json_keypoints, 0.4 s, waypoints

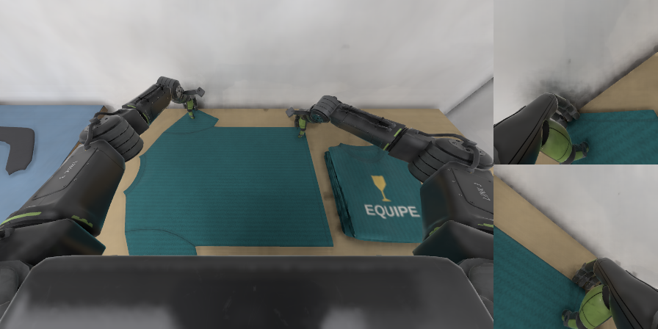R 617 -232 16, 0 -1 -100, 100 0 0, 50, tips 15 14 124, 21 79 125, 4 80 125, -12 80 122, -28 82 110. L 732 256 17, 2 1 -100, -100 1 -2, 44, tips 15 -19 125, 21 -76 126, 4 -81 124, -12 -73 122, -28 -75 109. Base. Head 0 57. Camera 93 -1 551, 54 0 -84, 0 -100 0
{"right": {"points": [616.3, -230.8, 136.4, 581.5, -231.5, 16.3, 651.9, -231.7, 16.6], "thumb": [15.0, 14.0, 123.8], "index": [20.9, 79.3, 125.5], "middle": [4.2, 79.6, 125.3], "ring": [-12.2, 80.4, 121.6], "little": [-27.9, 82.5, 109.6]}, "left": {"points": [729.7, 254.5, 136.5, 699.5, 255.9, 16.0, 763.8, 255.5, 17.1], "thumb": [15.4, -19.4, 124.5], "index": [20.9, -76.4, 125.8], "middle": [3.7, -81.0, 124.5], "ring": [-12.1, -72.6, 121.6], "little": [-27.7, -74.7, 109.0]}, "base": [0.0, 0.0, 0.000], "head": [0.001, 1.001]}

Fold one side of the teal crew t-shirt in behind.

{"right": {"points": [616.3, -230.2, 133.1, 581.5, -231.1, 13.0, 651.8, -231.3, 13.2], "thumb": [15.0, 14.0, 124.8], "index": [20.9, 80.1, 125.2], "middle": [4.2, 79.4, 125.3], "ring": [-12.3, 80.8, 121.6], "little": [-27.9, 82.7, 109.6]}, "left": {"points": [728.2, 255.6, 131.6, 695.9, 256.5, 11.7, 759.7, 256.3, 11.5], "thumb": [15.4, -18.5, 124.7], "index": [21.0, -76.5, 125.9], "middle": [3.7, -77.0, 125.5], "ring": [-12.1, -71.6, 121.6], "little": [-27.7, -73.7, 109.0]}, "base": [0.1, 0.0, 0.000], "head": [-0.001, 1.001]}
